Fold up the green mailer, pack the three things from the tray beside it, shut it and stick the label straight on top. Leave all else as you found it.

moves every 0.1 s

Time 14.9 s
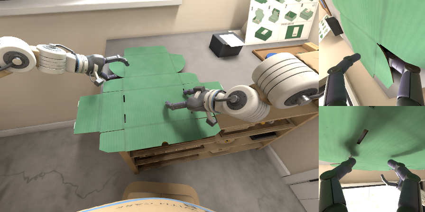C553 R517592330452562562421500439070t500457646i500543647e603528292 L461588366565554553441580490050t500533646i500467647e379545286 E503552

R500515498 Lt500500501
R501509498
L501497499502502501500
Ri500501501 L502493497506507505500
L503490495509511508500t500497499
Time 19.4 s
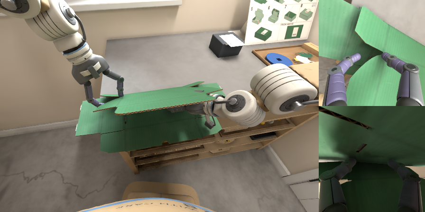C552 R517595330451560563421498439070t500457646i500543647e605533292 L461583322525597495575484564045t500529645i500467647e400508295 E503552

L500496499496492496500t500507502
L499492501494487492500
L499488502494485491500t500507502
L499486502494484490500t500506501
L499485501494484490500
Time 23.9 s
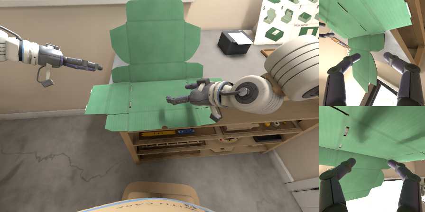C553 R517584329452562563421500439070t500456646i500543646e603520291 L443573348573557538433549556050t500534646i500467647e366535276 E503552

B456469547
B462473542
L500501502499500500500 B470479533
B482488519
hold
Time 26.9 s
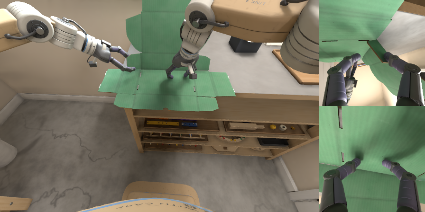C553 R521594364492593536402500478046t500467646i500530646e560521298 L471582370569564534471482594051t500535646i500467647e394531298 E503552

Ri500507502 L533493484513500513500
Rt500497501 L537499494513501514500
Ri500508502 L536504503512502515500t500498500
Ri500508503 L532511512510503517500
Ri500509503 L527514518509503516500
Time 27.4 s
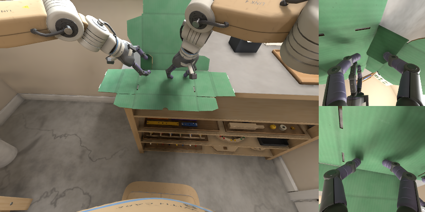C553 R520594364492593536402500478046t500468646i500531646e560521298 L488585372552572546483456588049t500533646i500467647e407525303 E503552

Rt500496502 L516509513506502511500
Ri500510503 L503501503501500504500
Rt500495501 L485489490495498501500
Rt500494501i500510502 L471481482492498501500
Ri500511502 L460479487495502502500t500501500
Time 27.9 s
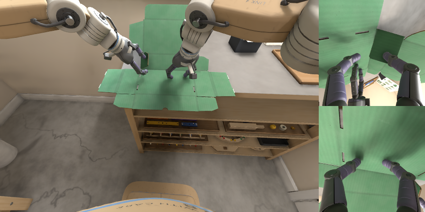C553 R520594364492593536402500478046t500468646i500531646e560521298 L482582370546577544486458590049t500533646i500467647e410521304 E503552

L456485494500506503500
Rt500494501i500512502 L462493486502506509500
Ri500513502 L474499471501505514500e487482488
Rt500494501 L494502459501505513500
Ri500514502 L511504454500505509500
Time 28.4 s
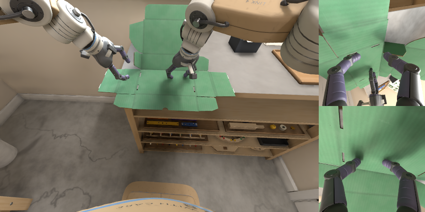C553 R520594364492593536402500478047t500467646i500531646e560521298 L469581356537583542502454589050t500533646i500467647e399514297 E503552

Ri500514502 L522505452500505506500
Rt500493501i500514502 L528505453500505504500
Ri500515502 L529505453500505503500
L529507453500506502500e521491505
L528507453500506502500
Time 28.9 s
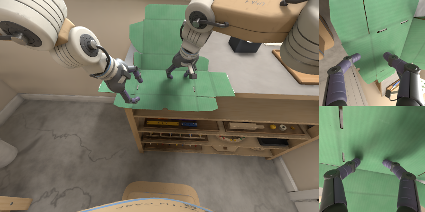C552 R520594364492593536402500478048t500467646i500531646e560521298 L483585331536585539514454588050t500533646i500467647e406510298 E503552

Ri500516502 L525509457500505503500
L517515472504503504500
L508520488508501506500
Ri500516502 L502523496510500506500
L502521499511500506500
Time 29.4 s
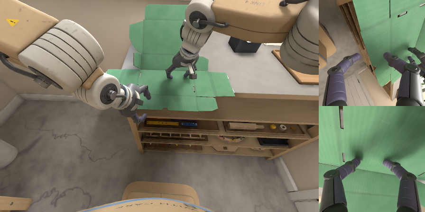C552 R520594364492593536402500478049t500466646i500532646e560521298 L488595322529583548521445581050t500533646i500467647e423509302 E503552

L502511506510499503500
L501501514509498501500
L500496518508498499500
L500494516507498498500e501501500
L498487509502496496500e494492496
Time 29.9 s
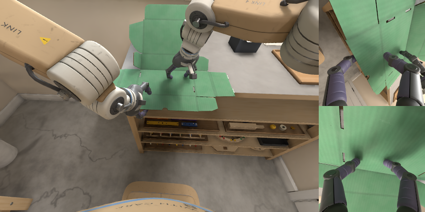C552 R520594364492593536402500478050t500466646i500533646e560521298 L489595330527575560518434573050t500533646i500467647e430511303 E503552

L497479502496493494500e484488494
L497476502490493493500e474489493
L498478506486494494500e471493494
L499478511484496496500i500503499
L500478515483498498500
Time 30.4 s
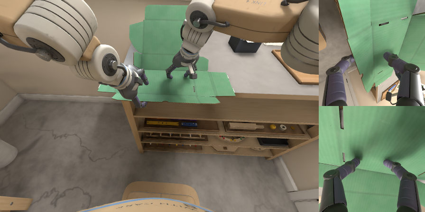C552 R521594364492593536402499478051t500466646i500533646e560521298 L487585333529584546504450587055t500533646i500462648e419506300 E503552

L501476525487499499500i500507498
L502476533492500499500i500509498
L503484540497500500500i500511498
L503494541501500500500i500513498
Rt500495500 L502503535504500500500i500514498
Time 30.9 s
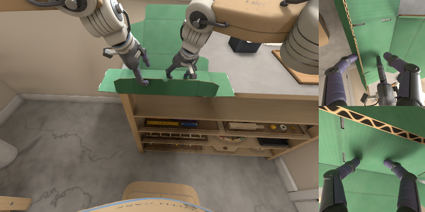C552 R520594365492593536402499479051t500466646i500534647e560521298 L488578352529588538504459591056t500533646i500461647e420507301 E503552

L501508526506499500500i500514498
L500506515i500515498
Rt500498500i500507501 L500502503i500513498
Rt500505500i500493499 L499495486498500500500
Rt500511499i500484497 L497489472495500500500
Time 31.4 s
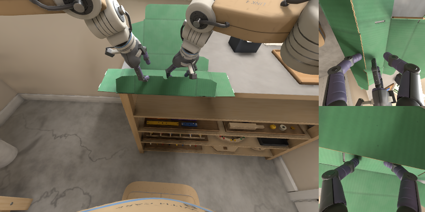C553 R520594364492593536402499479053t500464646i500534646e560521298 L488578353529587539504458591046t500533646i500471645e421508302 E503552

Rt500515497i500478495 L492493464493500500500e488490493
Rt500515497 L487502464491500501500i500503500
Rt500511499i500495499 L480510469488500501500i500500501
Rt500494502i500517504 L476512475487500501500i500498501
Rt500490504 L483508484i500495501
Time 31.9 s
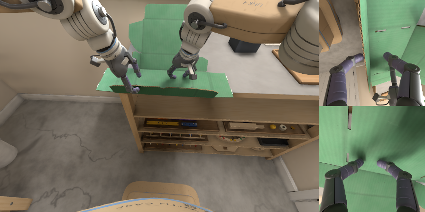C553 R521594364493593536402501478031t500473644i500520644e559521298 L479581338529593523504474597043t500533646i500474646e412507299 E503552

Rt500489503i500515503 L494503493497500500500i500493501
Rt500489503i500514503
R502507499499500501500i500513503
Rt500489503i500514503
Rt500488503i500514503 Li500499500
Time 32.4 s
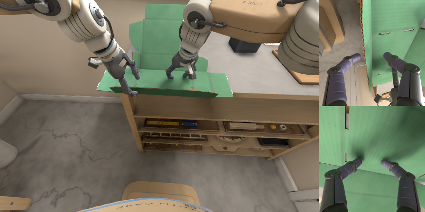C552 R520594364493593535402501479042t500470645i500528645e559521298 L479582337529593523504475597049t500533646i500468646e411507299 E503552

R501499499500500500500i500515503
Rt500487502i500514502
Rt500494500i500511501
Rt500505499
Rt500508499i500505501
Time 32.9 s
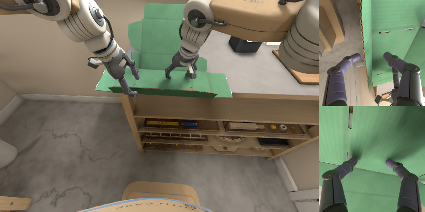C553 R520593364493593535402500479061t500461647i500539647e559520297 L479582337529593522504475597050t500533646i500467646e410507298 E503552

Rt500507499i500503501
R501502498i500501500
R501506497i500499500 L500499498
R501510496500499500500 L499499498
R502510496i500498501
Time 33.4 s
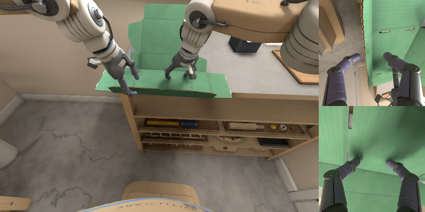C553 R520594364492593536402499479056t500466646i500539647e560521298 L479581337529593523504475597050t500533646i500467646e410507298 E503552

R502510496i500497501
Ri500496501
Ri500494500
hold
Rt500501500i500492500
Rt500502500
Ri500491500 L501498500
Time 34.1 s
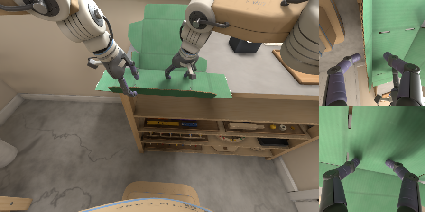C553 R520594364492593536402499479056t500465646i500538646e560521298 L479582337529593522504475597050t500533646i500467646e410507299 E503552

Ri500490500
Ri500489500
Rt500503500i500488500
Ri500488500
Ri500487500 L489504499499500498500
Rt500504500i500487500 L468512498497501494500
Rt500504501i500486500 L453513502495501491500
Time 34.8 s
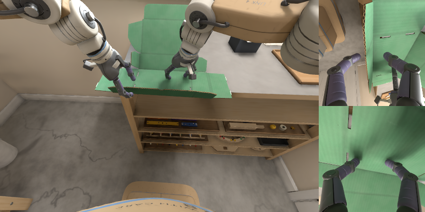C552 R520594364491593536402499478055t500465646i500537647e560521298 L472584337533592520504477597050t500533646i500467646e402511297 E503552

Rt500505501i500485500 L449505511495501490500
L463496520496502490500
Ri500486499 L488490526497504491500
Rt500506499 L506488528497507490500
Rt500506499i500486498 L515487526497508488500
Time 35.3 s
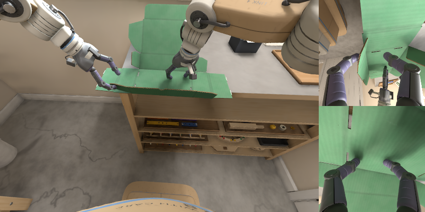C552 R520594364491593536402499478049t500466647i500532647e561521298 L459583347550586510507484598051t500533646i500466647e393518294 E503552

L517489522497509488500
L520491517497511488500
Ri500493500 L523494512497512490500
Ri500495500 L524495508498514492500i500502500
Ri500496500 L527497502498515495500i500503500
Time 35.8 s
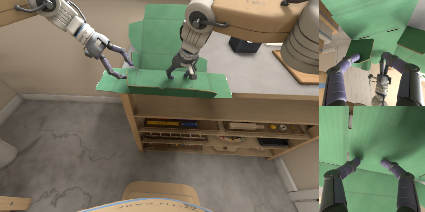C553 R520594364492593536402500478044t500467646i500527646e561521298 L470579356567574492526487596052t500533646i500465647e410520303 E503552

Ri500497500 L529499498498515498500
Ri500499501 L529502494495512502500
Ri500500501 L526505489491506505500i500502500
Ri500500501 L522508484489499508500
Rt500503500i500501501 L518510481491494510500
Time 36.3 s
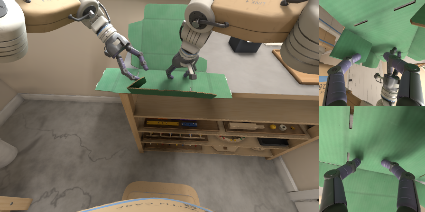C553 R520594364492593536402500478044t500468646i500528646e560521298 L483581351560575472541501591049t500533646i500468647e433522307 E503552

Ri500502501 L512508483495493509500
Ri500503501 L505504490498496505500
Rt500502500i500504501 L496497500502496503500i500499500
Ri500505502 L487490510509494504500
Rt500501501i500505502 L480485514513491506500i500498500
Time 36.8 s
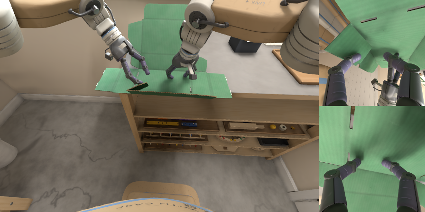C553 R520594364492593536402500478044t500468645i500529645e560521298 L484582350555581479531504595048t500533646i500469647e429518306 E503552

Ri500506502 L475484512513489508500
Rt500500501 L471485507512489509500
Ri500507503 L466485502511488510500
Rt500499501i500508503 L467495495511493510500
Ri500509503 L470510488512502509500
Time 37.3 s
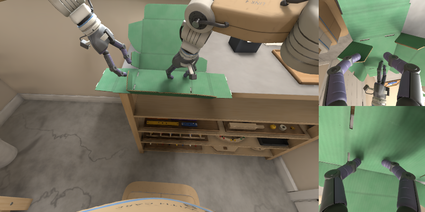C553 R520594364493593536402500478044t500468646i500529646e560521298 L467576354542590508514485598050t500533646i500467647e409511300 E503552

Rt500499501i500510503 L473520482514508509500
Rt500498501i500511503 L474523480514510509500
Ri500512503 L474524480514511509500e469506485
Ri500513502 L473524480514511509500e470507484
Rt500497500i500514502 L480521484514509506500e473510485
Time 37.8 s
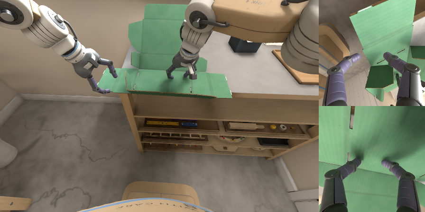C553 R521594364492593536402500478044t500468646i500529646e560521298 L452589345530592526534464587050t500533646i500467647e390514292 E503552

L491517491514507501500
Ri500515502 L499514496514505498500
Rt500496501i500516503 L501513498514504497500
Ri500517502 L502508502515503497500
Ri500518502 L502501510517502496500
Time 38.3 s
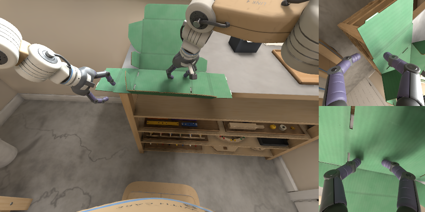C553 R521594364492593536402500478044t500468645i500529646e561521298 L450596344535581547540442571050t500533646i500467647e380523286 E503552

Rt500495501 L501496516517500495500
Ri500519502 L501495518518499495500
Ri500519503 L500490513517500495500
Rt500494502i500520503 L500482504513501496500
L501475498510504496500
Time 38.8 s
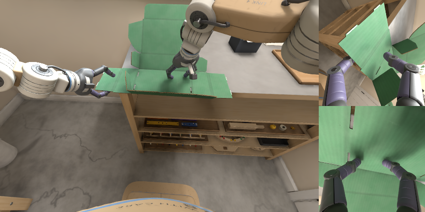C553 R521594364492593536402500478046t500468646i500531646e561521298 L450591351541561567535421550050t500533646i500467647e373531280 E503552

Rt500493502 L504472497507507496500
R500510497i500520502 L508470498503510498500
Rt500493501 L513469500497510501500i500502500e505480503
Rt500493501 L517471502492508505500e518469516
Ri500520502 L520476504488504510500i500504499
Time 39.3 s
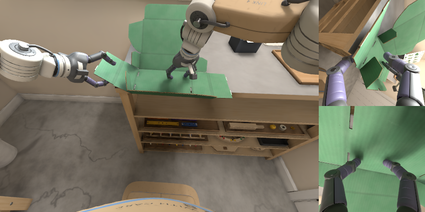C552 R521594364492593536402500478048t500468646i500532647e561521298 L455577351551561561542421544053t500533646i500464647e374525279 E503552

L521480505486501513500i500505499
Rt500492501 L521485504487499514500
L523488502488500514500i500505499
Ri500520501 L527489501489502515500i500505499
Rt500492501 L533490499491504514500i500505499
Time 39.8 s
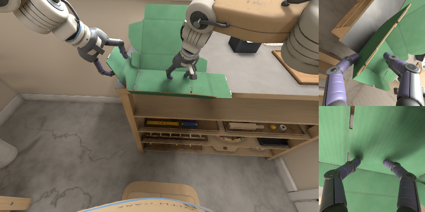C552 R521594364492593536402500478049t500467646i500533647e561521298 L466571353534584543560445559051t500533646i500466646e397506292 E503552

L540492497495506512500i500505500
L545497495499509510500
Rt500492501 L546503494502511507500
L536505494503509504500e532498504
Ri500516502 L519503496i500506499
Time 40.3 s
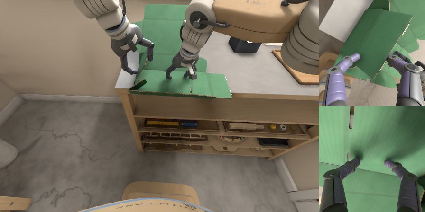C553 R520594364492593536402500478052t500467646i500535646e560521298 L486570350525590536576458549052t500534646i500465647e422500297 E503552

L495498499500498498500
L472495502498493496500
Ri500515502 L457497504497490493500
Ri500514502 L453501503496490491500
L454507500496492489500i500501500
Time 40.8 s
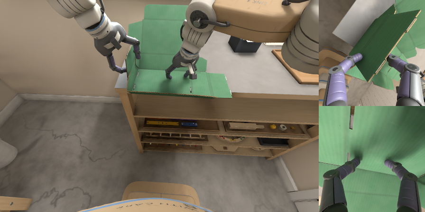C552 R520594364491593536402499478053t500466646i500536647e560521298 L472569352529588536566454559046t500534646i500471646e407502295 E503552

Ri500513502 L458511498496494487500i500499500
L467513494497496491500i500496501
Ri500513502 L482510487499498501500
Ri500513502 L493508482501499508500e500494497
Rt500495501 L497506481501500510500i500498500e507489499
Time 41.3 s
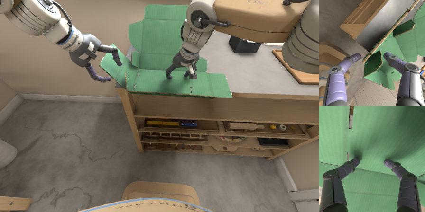C552 R521594364491593536402499478053t500465646i500535647e561521298 L458576347533587536559451564049t500534646i500468647e392508290 E503552

Ri500512502 L497505485501500509500
hold
hold
Rt500495501i500511502 L501498499
hold
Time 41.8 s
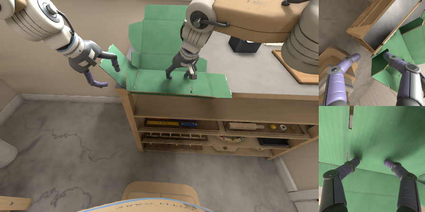C552 R520594364491593536402499478053t500465646i500535647e561521298 L457577343526589537563455564051t500534646i500467647e393506290 E503552

R501500498500499499500t500496501 L503494497499496499500
R500482498500500500500 L507485495496490496500
R507473498500496502500t500501500i500508501 L510478492494486494500
R522478498499490503500t500504499i500495499 L510475490494484494500
R533491499498485505500t500504499i500490498 L512479491494484494500
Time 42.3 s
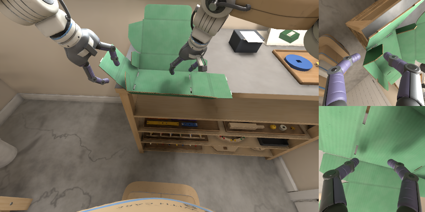C553 R526586364485593533405496469060t500464646i500541648e567516297 L461569340526590535543456579051t500534646i500467647e396502288 E503552

R537495501497483506500i500490498 L515484495494483494500
R538497503498483506500 L517493500494483494500
R540497505500484507500t500501500 L518501504494484494500
R538498505502487506500 L521506506494484494500
R529499504503491505500 L522508507494484494500
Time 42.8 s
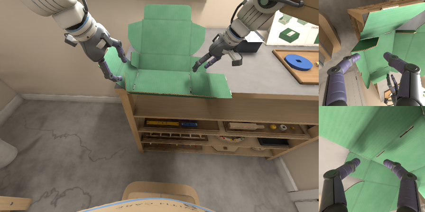C553 R545585366467591526418486444051t500466646i500533647e586517295 L470568341526591533512463592051t500534646i500467647e403501292 E503552

R522499504503494504500 L521508507494484494500
R520499504504495503500 L521509507494484494500
R518500504504495503500 L521509507495484494500
R515500503504495503500 L521509508495483493500
R511501504504496503500 L519510509494483493500e519509509
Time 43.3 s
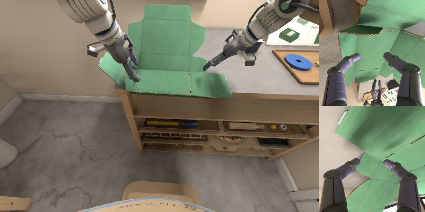C553 R554585369458586528425485435050t500466646i500533647e594520294 L481573346527591530479475594051t500534646i500467647e414505298 E503552

R507501505505496503500 L515512511494484493500
R505502505505496503500 L513514512495484494500
R505502505505496504500 L512515513495484494500
R503503505505496504500 L511516513494484494500
R501503504505496504500 L511516513494484493500
